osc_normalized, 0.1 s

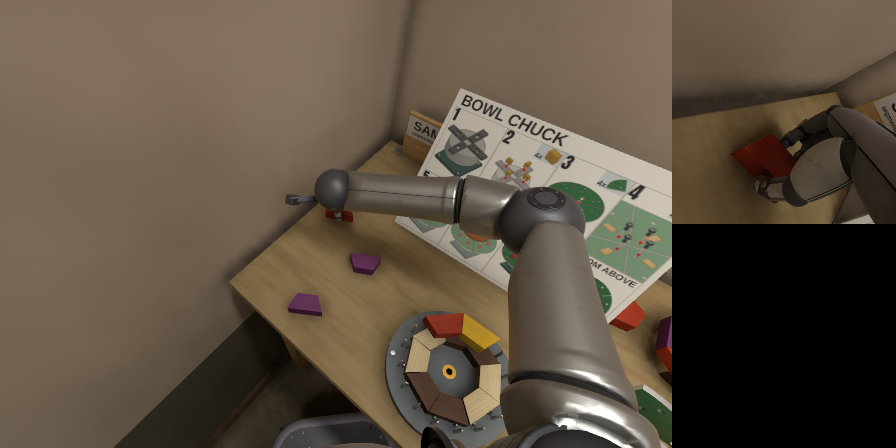R 574 -65 871, 0 0 -100, 94 -35 0, 20, tips 12 17 105, 13 62 106, 5 37 62, -8 34 55. Base. Head -6 54. Camera 124 -9 1447, 58 -6 -81, -10 -100 0

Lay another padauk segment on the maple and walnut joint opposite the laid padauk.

[0.000, 0.000, 0.000, 0.000, 0.000, 0.000, 0.68, 0.000, 0.007, 0.000, 0.000, -0.011, 0.000, 0.000, 0.000, 0.000, 0.000, 0.000, 0.000, 0.000, 0.000, 0.000, 0.000, 0.000]
